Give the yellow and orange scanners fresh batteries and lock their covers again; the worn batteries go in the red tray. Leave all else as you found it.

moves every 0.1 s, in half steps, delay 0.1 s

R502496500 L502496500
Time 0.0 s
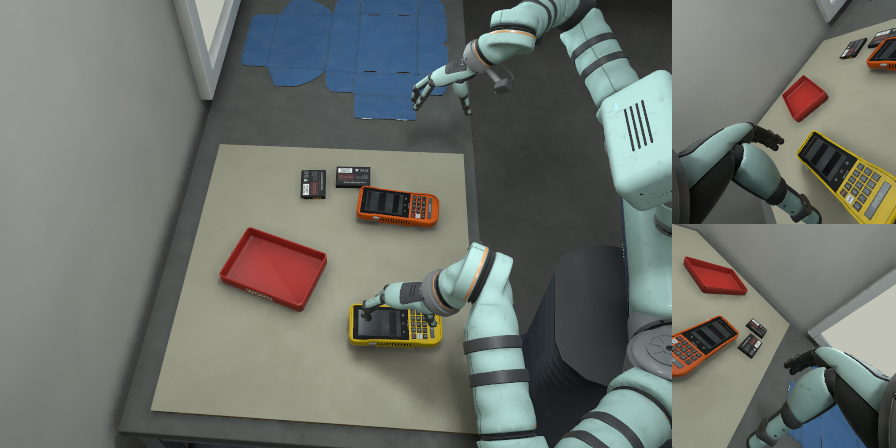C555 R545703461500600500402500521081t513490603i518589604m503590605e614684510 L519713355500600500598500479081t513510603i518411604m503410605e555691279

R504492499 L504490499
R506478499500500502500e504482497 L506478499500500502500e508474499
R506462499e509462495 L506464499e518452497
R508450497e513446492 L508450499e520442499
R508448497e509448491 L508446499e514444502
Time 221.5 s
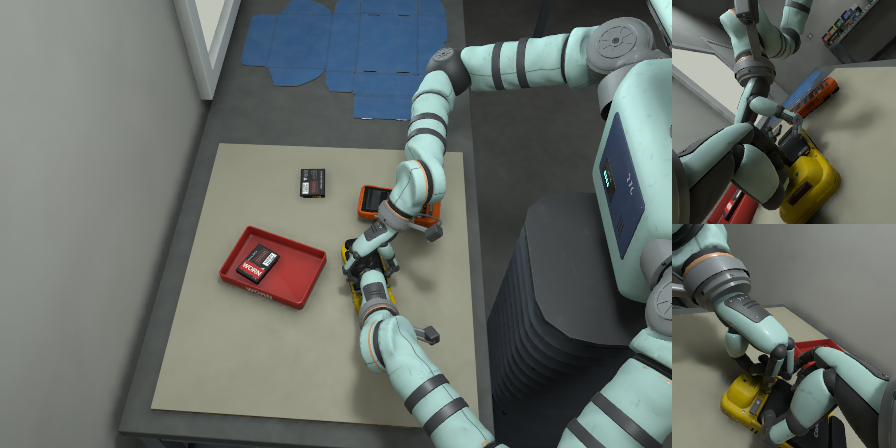C555 R509733384506594467402499480031t513509596i513569598m506537562e550693475 L509736379492592539518540410000t518463568i514458605m505463563e559702283

L502522504i500502499
L502524504
Rm500500501 L502528504i500501500
Li500501500
R498498502 Li500502500
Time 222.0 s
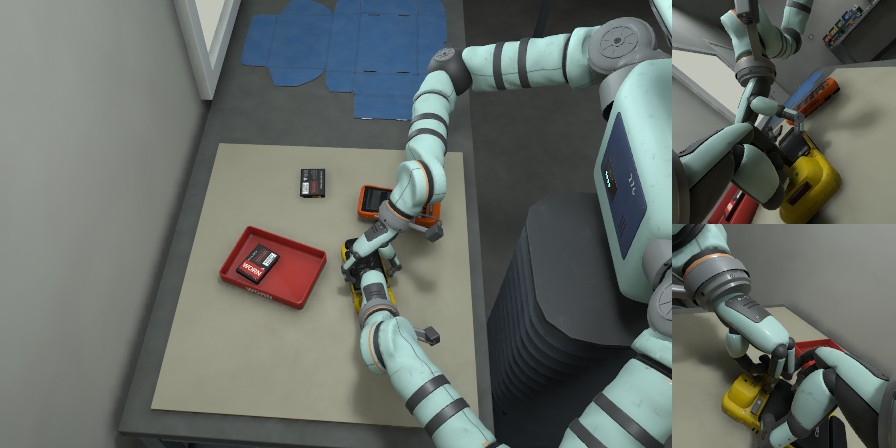C555 R509733384506594467402499480038t513505595i513574597m506536562e550694475 L509735379492591540518541410000t518463568i514458605m505463563e559703284

Li501505499
hold
hold
Li501505499
R498498502 L502526504
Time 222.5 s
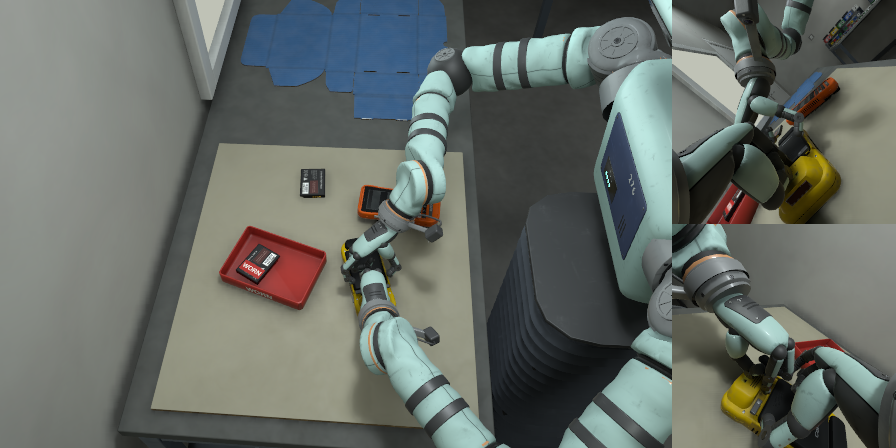C555 R509733384506594467402499480038t513505595i513574597m506536563e550694475 L509736379492591540518541411000t518463568i514459605m505463563e559703284

hold
R498498502
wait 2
R498504502 Li501505498
R498512502500500498500
R500514502
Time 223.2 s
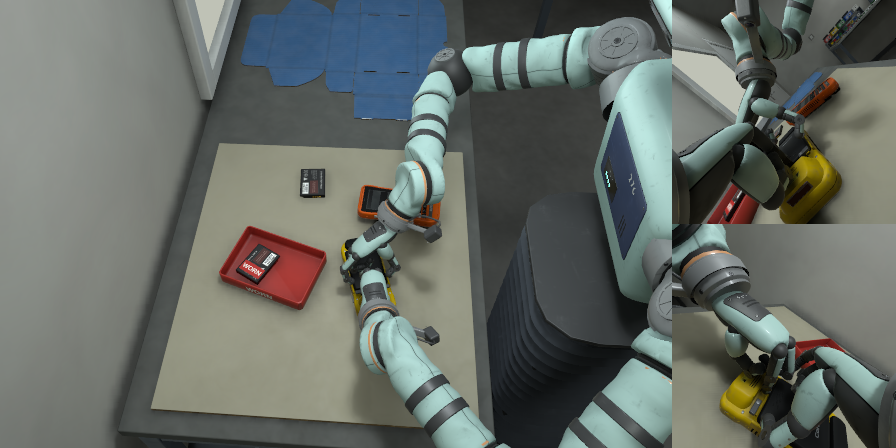C555 R508734384506594467402499480038t513505595i513574597m506536563e550694475 L509735379492591540518541411000t518463568i514459605m505463563e559703284

R500510502 Li501506498
R498506502 Li501505498
R498504502 Li501506498
Li500504499
R500500502
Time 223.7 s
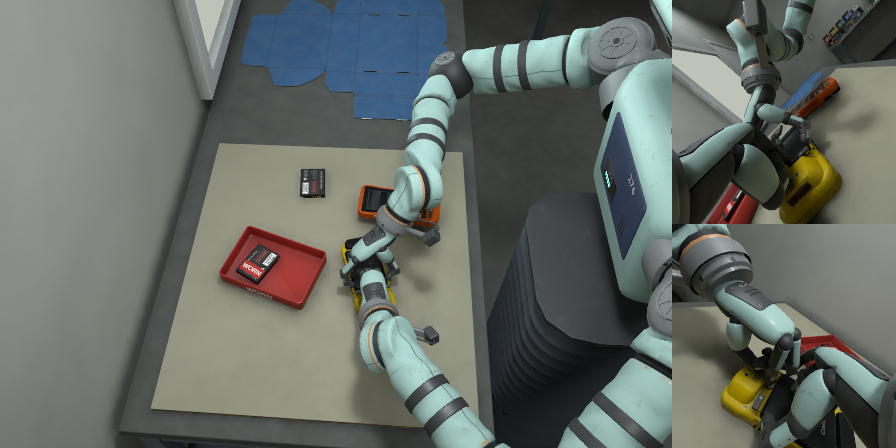C555 R508736384507594467402500480038t513505595i513574596m506536563e550695475 L509736379492591540518541410000t518463568i514460604m505463563e559703284

Rt500504496i500494495
Rt501511495i501489495
Rt501511496i500501500
Rt500506501i501492500m500500499
Rt501513500i502483498m500500497
Rt501519498i503476494
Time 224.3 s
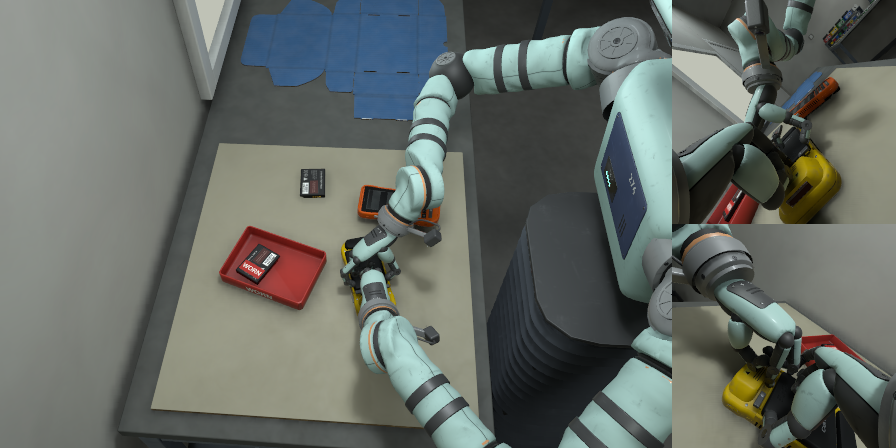C555 R509737384507594467402500480035t513507594i513574595m506537562e551696475 L509736379492591540518541410000t518463568i514460605m505463563e559703284

Rt501521497m500500497
Ri502478494m500500497 Li500503499
hold
Rm500500497
Li500503499
hold
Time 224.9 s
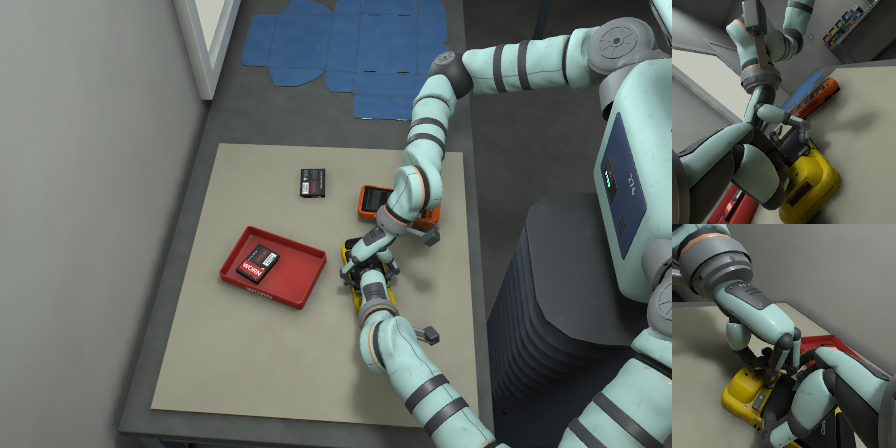C555 R508737384507594467402500480036t513506594i512572595m506537557e550695475 L509736379492591540518541410000t518463568i514460605m505463563e559703284

Rm500500498 Li500502499
Rt502527494i504473491m500500498
Rt502528493i504472490m500500498
R500498502m500501498
R500496502t502529493
hold
R498496502
R498494502
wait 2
R500492504
Li500501499
R498490504 Li500501499
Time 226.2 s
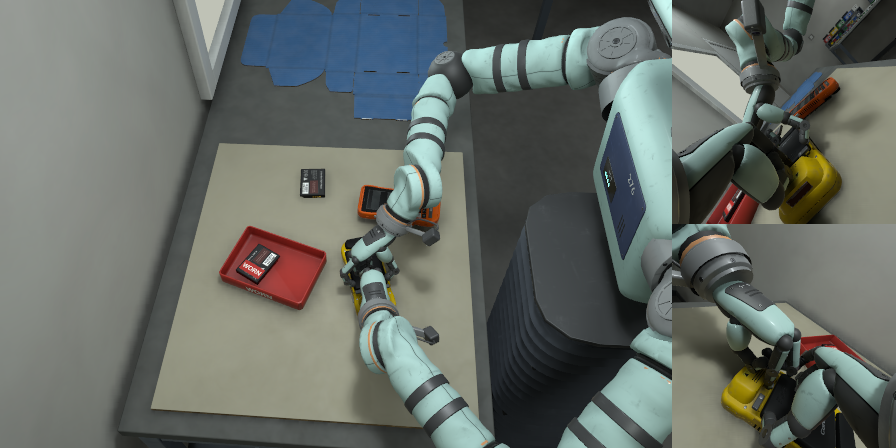C555 R509736384508594467402501480036t513507595i512572595m506538553e550695475 L509736379492591540518541410000t518463568i514460604m505463563e559703284

Li500500499
hold
R500490504 Li500499500
Li500499500
Li500498500
Li500498500
Li500498500
R498492502500500500500t503533489i506469487 Li499497500
R498494502502500498500t503533488
R496500502502500496500t504532487
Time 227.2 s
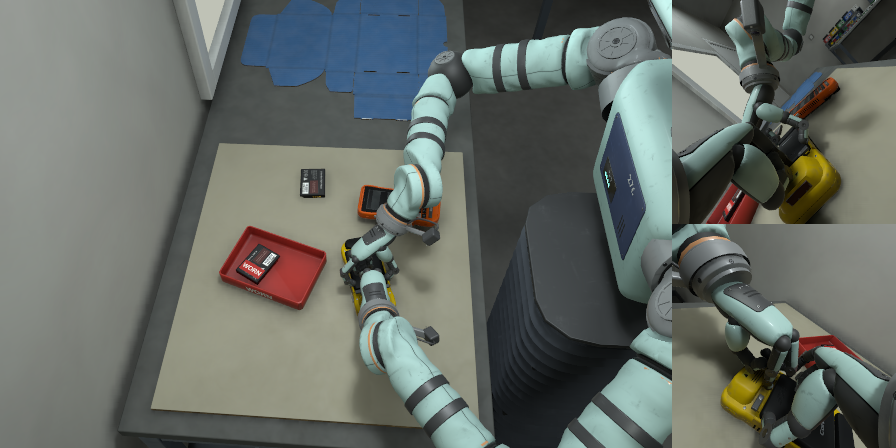C555 R509736384508594467402501480028t512509596i516562593m506538553e550695475 L509736379492591540518541410000t518463568i514459605m505463563e559703284

R496508500502500492500t504521486i500491496 Li500497500
R500506502t500487503i496516507m500499507
R502502502500500498500i497515507 Li499497500
Ri497513505 Li499497500
Rm500500505 Li499497500
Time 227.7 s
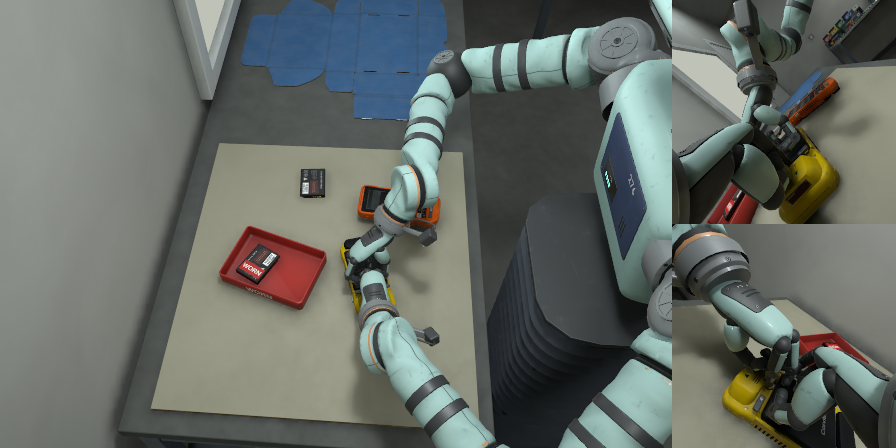C555 R508736384511594468402505480005t515527589i515554590m506536558e549694474 L509736379492591540518541410000t518463568i514458605m505463563e559703284

L500498502500500500500i499496500
hold
Li500499500
Li500499500
hold
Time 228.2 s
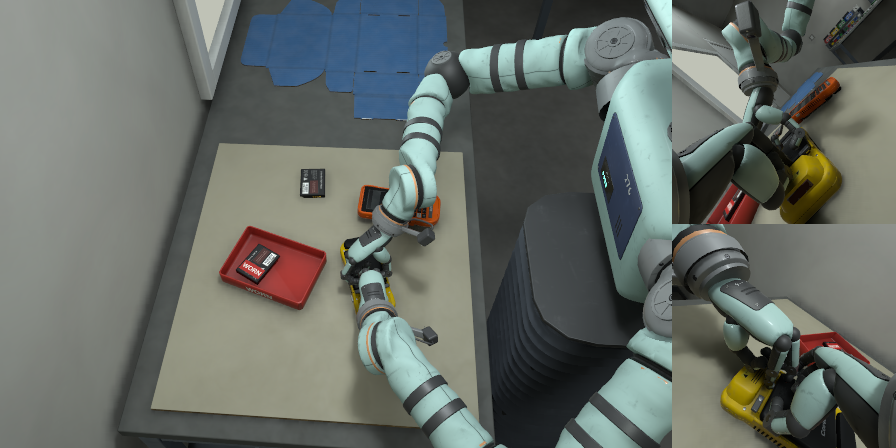C555 R508737384511594468402505480014t514521590i514558591m506536563e549694474 L508736379492591540518541411000t518463568i514458605m505463563e559703284

R504494502500500502500 Li500499500
R504486502498500508500 L502492500i500499500
R504482502496500510500t499496500i499504500 L502488500
R504486502498500506500t499490500i499509500 Li500499500
Rt499486504i499514504 L502496500i500499500
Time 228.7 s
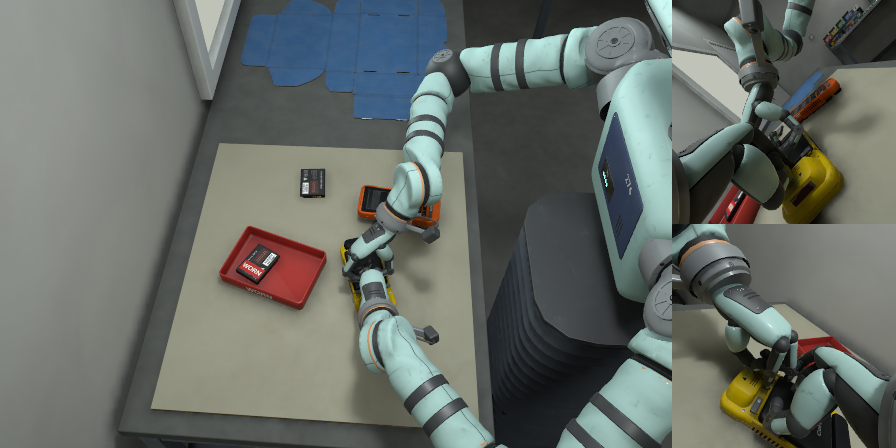C555 R508734384507594467402500480015t514520590i514559591m506536563e550694475 L508735379492591540518541411000t518463568i515461604m505463563e559702283

Rt499487506i499513507 Li500499500
Li499500500
Rt500495503 Li499500500
Li500499501
Rt500499501 Li500498501
hold
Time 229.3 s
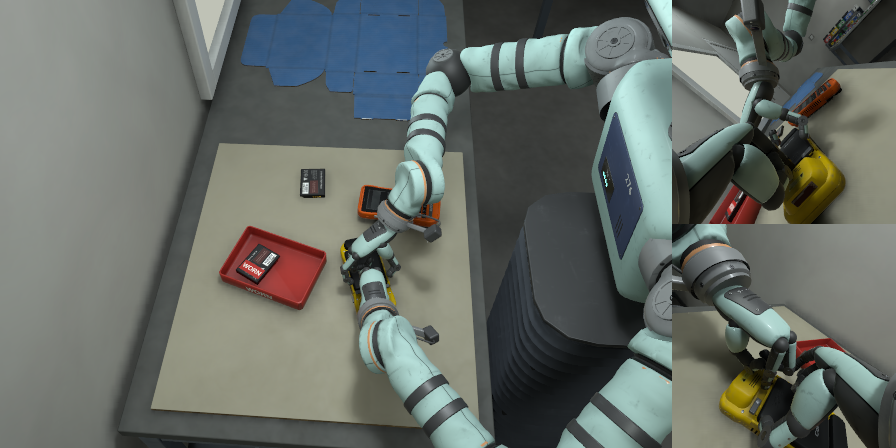C555 R508734384506594467402499480041t513503597i512576598m506536563e550694476 L508734379492591540518541410000t518463568i515461604m505463563e559702283

hold
hold
R504498500
R506498498
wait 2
R502496502t500501499i500499499 L504498502498498500500
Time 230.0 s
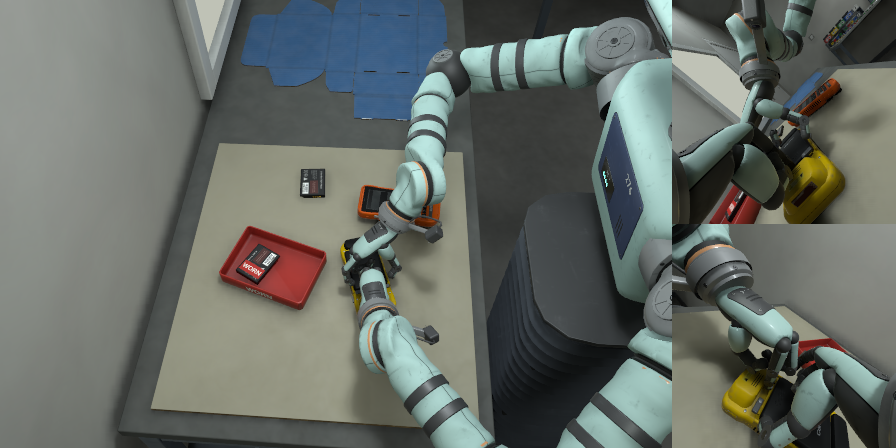C555 R509734384506594467402499480041t513503597i513576598m506536563e550694475 L508734379492591540518541410000t518463568i515460605m505463563e559702283

R502496502500498500500t500504500i500496500m500500499 L504498502496498500500
Rt500513499i501488499m500500498 L504502502
Rt500505500i500495500m500500499 L504508502498500500500
Rt500510499i501490498m500500498 L504508502
Rt500493499i500507499m500500501 L502506502
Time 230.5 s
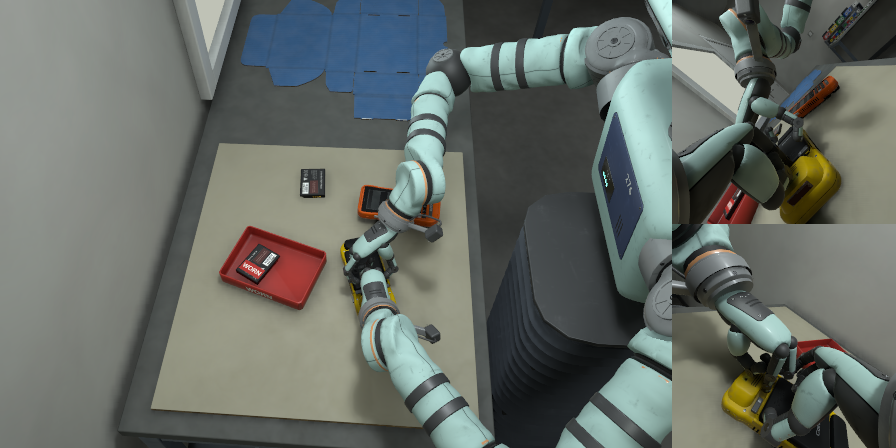C555 R509733384507594467402499479028t513511597i513567598m506536561e550694476 L509736379491592538518539410000t518463568i515460605m505463563e559702283

L502506502
L502510502
L502514502
L500516502
L500520504i499500500
